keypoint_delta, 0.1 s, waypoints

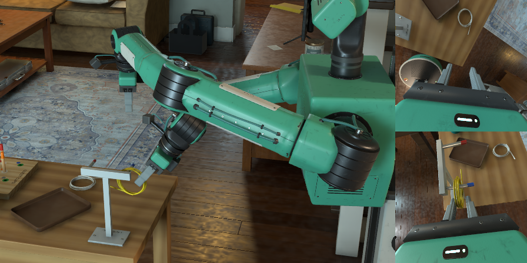R -143 841 1543, -60 79 12, 20 1 98, 24. L -194 718 1775, -3 97 22, -5 -22 97, 45. Camera 1781, 0 41 91, 100 -1 0

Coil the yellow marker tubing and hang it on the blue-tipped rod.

R514484499498498499497499499 L499500500502500500501500500
